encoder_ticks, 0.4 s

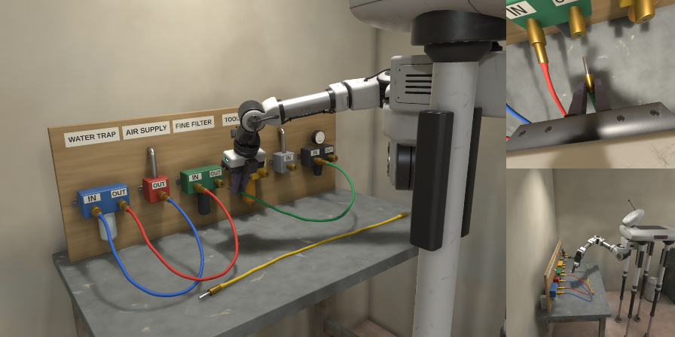R joints 53 106 -93 114 -95 71 64, 768 36 154, 35 1 -94, 1 -100 0, 14. Torso joints 636. Base. Camera -156 637 488, 79 -56 -24, -59 -81 -4
2648,3251,986,3342,963,2850,2771,14,636,0,0,2048

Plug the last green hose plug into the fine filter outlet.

2618,3251,981,3291,968,2858,2768,0,636,0,0,2048
